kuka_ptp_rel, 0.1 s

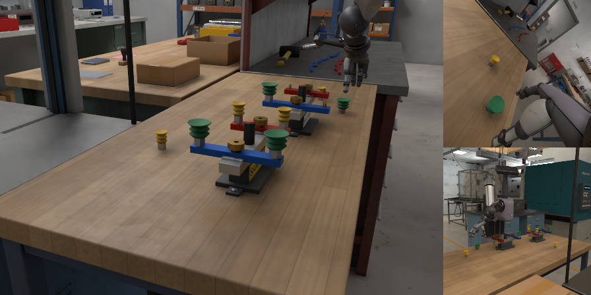R joints 162 25 -40 119 102 39 -53, 294 -500 964, 0 0 -100, -29 -96 0, 81, tips 12 -9 104, 19 86 105, 5 89 105, -8 34 55. Torso joints 774. Base. Camera 333 636 1204, 25 -90 -37, -96 -28 2

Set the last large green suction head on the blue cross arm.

PTP_REL {A1 -2.23, A2 0.27, A3 0.13, A4 -1.26, A5 0.38, A6 -1.31, A7 0.29}
GRIP(64.8)
